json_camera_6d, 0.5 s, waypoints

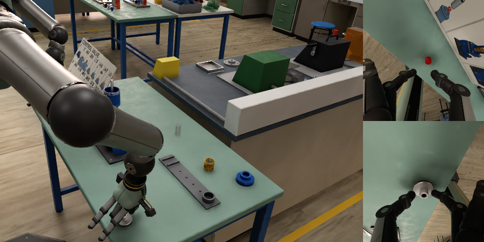R -165 273 996, -26 74 62, -66 34 -68, 33, tips 0 -26 145, 23 103 129, 0 24 147, -23 102 129. L -540 -48 1449, -14 92 36, 97 19 -11, 29, tips 0 24 145, 23 -100 131, 0 -22 146, -23 -103 129. Base. Camera 778, 7 -86 -50
{"right": {"position": [-0.165, 0.273, 0.996], "rotation": [0.709, 0.583, -0.398, -0.656, 0.335, -0.676], "gripper": 0.033, "thumb": [0.000, -0.026, 0.145], "index": [0.023, 0.103, 0.129], "middle": [0.000, 0.024, 0.147], "ring": [-0.023, 0.102, 0.129]}, "left": {"position": [-0.540, -0.048, 1.449], "rotation": [0.173, -0.335, 0.926, 0.975, 0.193, -0.113], "gripper": 0.029, "thumb": [0.000, 0.024, 0.145], "index": [0.023, -0.100, 0.131], "middle": [0.000, -0.022, 0.146], "ring": [-0.023, -0.103, 0.129]}, "base": [0.000, 0.000, 0.000]}

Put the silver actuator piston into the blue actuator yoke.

{"right": {"position": [-0.165, 0.274, 0.997], "rotation": [0.708, 0.583, -0.398, -0.656, 0.336, -0.676], "gripper": 0.019, "thumb": [0.000, -0.019, 0.145], "index": [0.023, 0.103, 0.129], "middle": [0.000, 0.016, 0.147], "ring": [-0.023, 0.103, 0.129]}, "left": {"position": [-0.540, -0.048, 1.449], "rotation": [0.173, -0.334, 0.926, 0.975, 0.192, -0.113], "gripper": 0.030, "thumb": [0.000, 0.025, 0.144], "index": [0.023, -0.104, 0.128], "middle": [0.000, -0.023, 0.147], "ring": [-0.023, -0.102, 0.129]}, "base": [0.000, 0.000, 0.000]}
